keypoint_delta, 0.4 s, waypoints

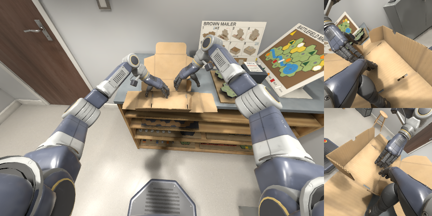R 146 453 515, 20 98 -1, -98 20 4, 96, tips 15 -15 121, 21 108 123, 4 110 124, -13 110 120, -27 102 104. L -30 503 490, 2 100 1, -100 2 5, 96, tips 15 14 122, 21 -106 124, 4 -107 123, -13 -110 120, -28 -107 100. Base. Head 3 51. Camera 1366, 0 78 62, 100 0 0

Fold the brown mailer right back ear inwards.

R500499504501499501501500501t502515503i500492503m499500500r500501501l498507496 L502509500493497498493503498t500501500i500498499m500498501r500500500 B500500500
